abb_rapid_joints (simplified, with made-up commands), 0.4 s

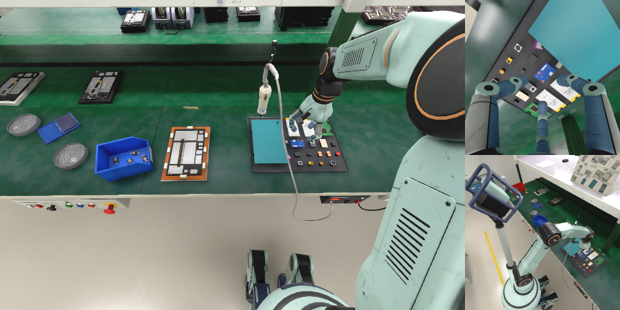R joints 1 23 93 0 53 -18, 501 -3 108, 0 0 -100, 96 29 0, 55, tips 0 -36 146, 30 18 147, -30 18 147. Torso joints 160. Base. Head 5 58. Camera 50 216 636, 53 5 -85, 9 -100 0
MoveAbsJ [0.5,22.7,92.8,0.5,53.5,-17.7], v10, fine, tool0;
g_MoveTo 54.6;
Set_thumb [0.0,-35.7,146.4];
Set_index [30.4,17.8,146.8];
Set_middle [-30.1,17.9,146.8];
Set_torso [160.2];
Set_base [0.0,0.0,0.0];
Set_head [4.9,58.0];

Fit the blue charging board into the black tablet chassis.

MoveAbsJ [0.2,27.7,89.4,0.4,51.5,-7.8], v100, fine, tool0;
g_MoveTo 55.6;
Set_thumb [0.0,-36.0,146.4];
Set_index [30.9,18.2,146.9];
Set_middle [-30.6,18.3,146.9];
